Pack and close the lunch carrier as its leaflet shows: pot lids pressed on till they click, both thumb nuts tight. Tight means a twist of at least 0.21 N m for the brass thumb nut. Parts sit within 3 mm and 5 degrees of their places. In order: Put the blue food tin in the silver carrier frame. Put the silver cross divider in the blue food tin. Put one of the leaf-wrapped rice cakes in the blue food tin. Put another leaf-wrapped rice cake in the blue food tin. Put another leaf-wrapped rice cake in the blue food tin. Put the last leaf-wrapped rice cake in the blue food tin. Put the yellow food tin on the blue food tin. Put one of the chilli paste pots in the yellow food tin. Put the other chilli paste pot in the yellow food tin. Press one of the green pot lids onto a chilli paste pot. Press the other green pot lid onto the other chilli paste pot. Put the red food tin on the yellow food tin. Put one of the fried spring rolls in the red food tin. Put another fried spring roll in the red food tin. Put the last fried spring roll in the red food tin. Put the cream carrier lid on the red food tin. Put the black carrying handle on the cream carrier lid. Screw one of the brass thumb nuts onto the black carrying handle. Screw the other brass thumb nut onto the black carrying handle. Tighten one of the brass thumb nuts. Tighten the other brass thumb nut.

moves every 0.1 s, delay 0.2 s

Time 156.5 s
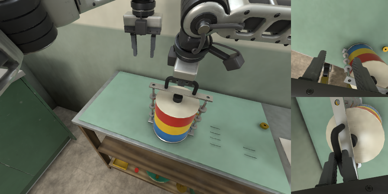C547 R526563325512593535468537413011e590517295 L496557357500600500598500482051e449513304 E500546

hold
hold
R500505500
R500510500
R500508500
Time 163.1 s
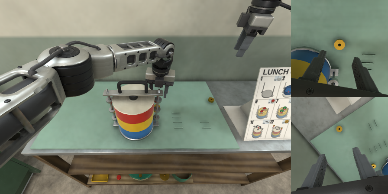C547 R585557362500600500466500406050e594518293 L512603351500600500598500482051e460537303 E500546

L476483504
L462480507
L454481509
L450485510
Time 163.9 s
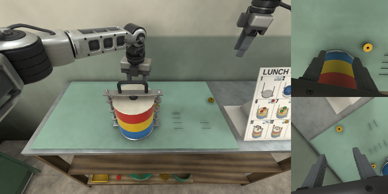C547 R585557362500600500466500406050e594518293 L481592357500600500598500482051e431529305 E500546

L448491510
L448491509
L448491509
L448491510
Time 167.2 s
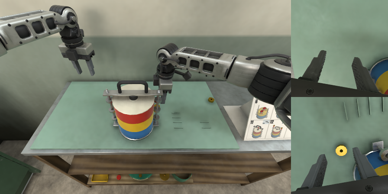C547 R517608351500600500500500400050e570543302 L432583366500600500598500482051e409526298 E500546

R488500500
R491524500
R495541500
R498545500
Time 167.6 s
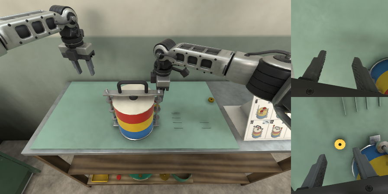C547 R513607351500600500500500400050e566544303 L432583366500600500598500482051e409526298 E500546

R500536500
R500524500
R500512500
hold
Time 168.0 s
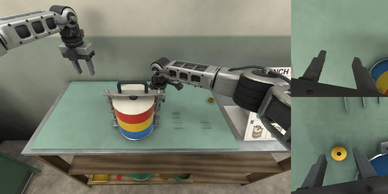C547 R512623351500600500500500400050e562551302 L432583366500600500598500482051e409526298 E500546

hold
hold
R500500500500500500460
R500500500500500500460
R500500500500500500460
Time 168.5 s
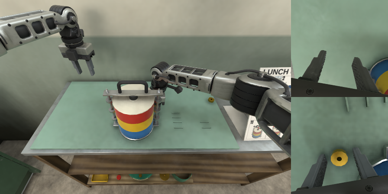C547 R512625351500600500500500400050e562552302 L432583366500600500598500482051e409526298 E500546

hold
R500491500
R500476500
R500460500
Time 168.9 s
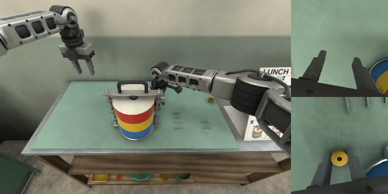C547 R512624351500600500500500400029e562551302 L432583366500600500598500482051e409526298 E500546

R500449500
R496444501500497499500
R490444501500494499500
R484446500500490500500
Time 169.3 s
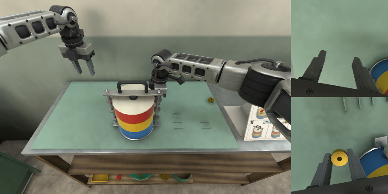C547 R512603351500600500501500400029e566541304 L432583366500600500598500482051e409526298 E500546

R479448501499487500500
R474455501499484500500
R471465499500482500500
R470474498500481500500
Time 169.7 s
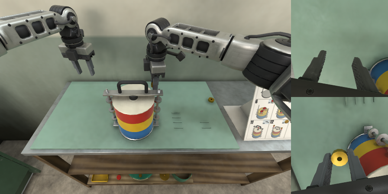C547 R505583352500600500517500401029e558530305 L432583366500600500598500482051e409526298 E500546

R471480497500480500500
R472484495500480500500
R473485493501481500500
R475484490501481500500
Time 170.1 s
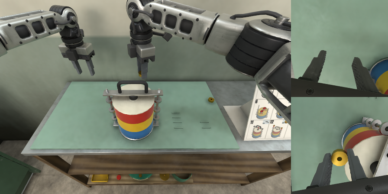C547 R490572350500600500548499412029e546525305 L432583366500600500598500482051e409526298 E500546

R476484488500481500500
R477484486500481500500
R478484483500481500500
R479484480500480500500
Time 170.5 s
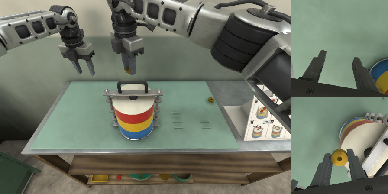C547 R480565345500600500571500430029e538521303 L432583366500600500598500482051e409526298 E500546

R480484478500480500500
R481487477499481500500
R482491475499481500500
R485497477500483500500
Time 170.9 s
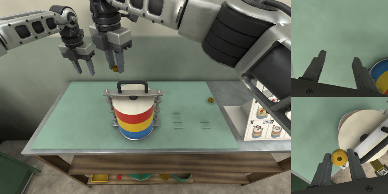C547 R472559337500600501587500450029e533517302 L432583366500600500598500482051e409526298 E500546

R488501481500486501500
R492502488499491501500
R496501495499496500500
hold
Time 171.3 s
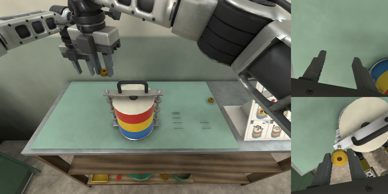C547 R466558328500600500596500472029e531517301 L432583366500600500598500482051e409526298 E500546

R500500500
hold
R500509500
R500524500
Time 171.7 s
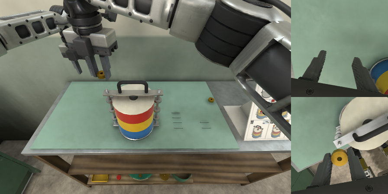C547 R465558327500600500597500474029e531517301 L432583366500600500598500482051e409526298 E500546

R501531500
R501526500
R500518500
R500514500
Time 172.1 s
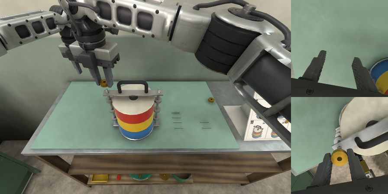C547 R465569327500600500597500474029e532523302 L432583366500600500598500482051e409526298 E500546

R500510500
hold
hold
R500501500500499500515
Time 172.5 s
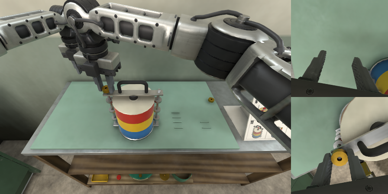C547 R465573327500600500596500474029e533525303 L432583366500600500598500482051e409526298 E500546

R500501500500499500509
R500501500500500500500
hold
R500497500
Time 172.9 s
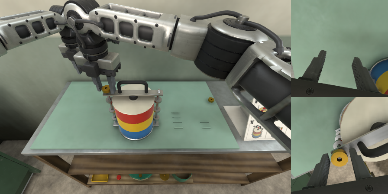C547 R465573327500600500597500474038e533525303 L432583366500600500598500482051e409526298 E500546

R500485500
R500472500
R502459500
R506453501500501500500e499471496
R518462505500505500500e514472498
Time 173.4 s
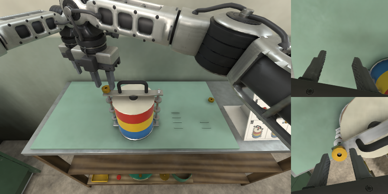C547 R466562327500600500597500474038e532519302 L432583366500600500598500482051e409526298 E500546

R533479510500508500500
R544497514500510500500
R548510515499512500500
R549517514499512500500
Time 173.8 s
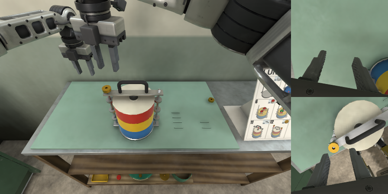C547 R478552331500600500593500464038e543512303 L432583366500600500598500482051e409526298 E500546

R549519514500512500500
R548522514500512499500
R547524514500511499500
R545526514500510500500
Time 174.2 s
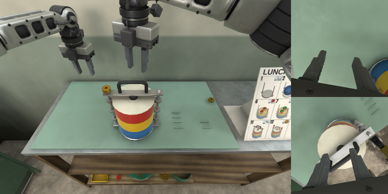C547 R497559337500600500586500450038e562517304 L432583366500600500598500482051e409526298 E500546

R545526514500511500500
R545527513500511500500
R545526513500511499500
R545526513500511499500
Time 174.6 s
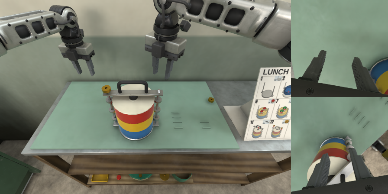C547 R519571343500600500576500435038e578524301 L432583366500600500598500482051e409526298 E500546

R545527514500511500500
R545527514500510500500
R546526513500510500500
R545526513500511500500
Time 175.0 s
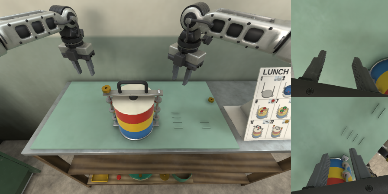C547 R539583349500600500564500423038e588529297 L432583366500600500598500482051e409526298 E500546

R545526514501511500500
R545527514501511500500
R545527513500511500500
R545526513500511499500
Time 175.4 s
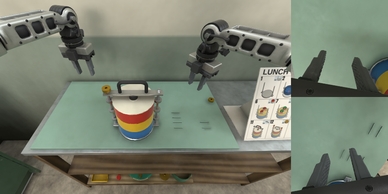C547 R559595355500600500551500414038e595535292 L432583366500600500598500482051e409526298 E500546

R544525513500510499500
R537521511501509500500
R527516508501507500500
R514508504
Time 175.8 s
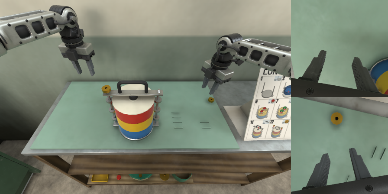C547 R577605360500600500537500407038e596539291 L432583366500600500598500482051e409526298 E500546

R504502502
hold
hold
hold
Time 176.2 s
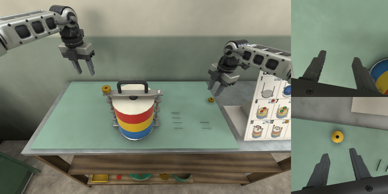C547 R581608361500600500534500406038e596540291 L432583366500600500598500482051e409526298 E500546

hold
R502484500500500500512
R504468501
R506456503
R507454503
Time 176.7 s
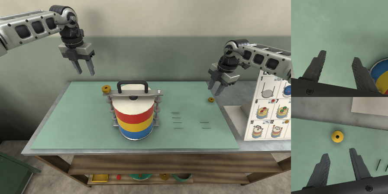C547 R582601361500600501534500406050e597537291 L432583366500600500598500482051e409526298 E500546

R507469503
R507491502499500500500
R505519502
R502541501
